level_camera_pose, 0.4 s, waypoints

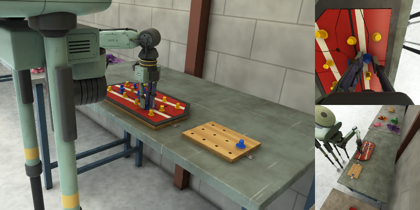R -20 399 1011, 0 100 0, -76 0 -65, 23. Base. Camera 446, 2 37 93, 100 -6 0
R495600503500600500424500435023 B500500500

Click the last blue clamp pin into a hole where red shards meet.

R505592494500600500424500435032 B501500500
